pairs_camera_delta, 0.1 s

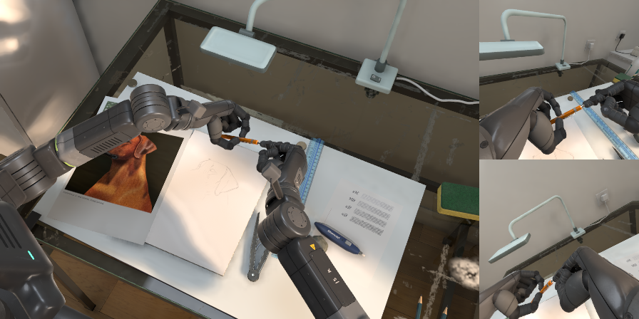R 52 -28 1037, -53 -42 74, 81 -51 30, 0, tips 21 44 81, 18 46 124, 6 44 74, -10 40 67, -22 38 59. L 4 -39 1085, 54 68 49, -53 73 -44, 0, tips 17 -36 105, 20 -54 108, 6 -45 62, -10 -43 56, -22 -42 51. Camera 1019, 0 -51 -86

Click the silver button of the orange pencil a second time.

R: position x=+3 y=+1 z=-2 rotation rx=-0.1 ry=-0.2 rz=-0.1 thumb thumb_x=+1 thumb_y=+0 thumb_z=-1 index index_x=-1 index_y=+2 index_z=+0 middle middle_x=+0 middle_y=+0 middle_z=+0 ring ring_x=+0 ring_y=+0 ring_z=+0 little little_x=+0 little_y=+0 little_z=+0 | L: position x=+2 y=+1 z=-3 rotation rx=+0.0 ry=+0.2 rz=+0.1 thumb thumb_x=+3 thumb_y=-12 thumb_z=-7 index index_x=+2 index_y=+12 index_z=-8 middle middle_x=+0 middle_y=+0 middle_z=+0 ring ring_x=+0 ring_y=+0 ring_z=+0 little little_x=+0 little_y=+0 little_z=+0
